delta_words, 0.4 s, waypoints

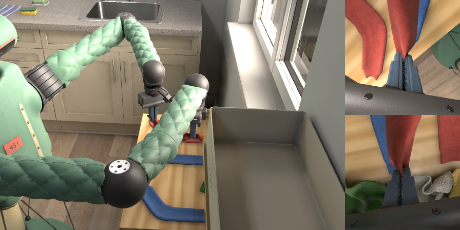R 98 816 1076, 0 100 0, 5 0 100, 3. L -56 817 1177, 0 100 -1, -87 0 -49, 3. Camera 933, 1 56 83, 100 -3 0

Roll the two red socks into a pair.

R right 4 down 2 away 75 tipaway 0 close 3 L right 4 down 1 away 74 tipaway 0 close 3
